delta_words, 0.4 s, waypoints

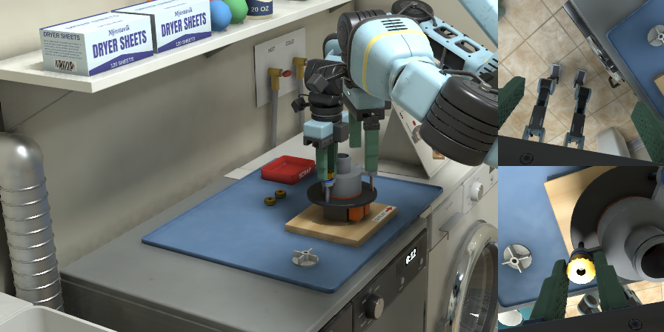R 137 641 1651, -1 100 0, 59 0 81, 26. L 174 488 1344, 0 100 0, -10 0 100, 110. Base. Camera 794, -2 35 94, 100 5 0

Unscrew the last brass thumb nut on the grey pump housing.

R ccw 31 open 10 L right 0 B500500500
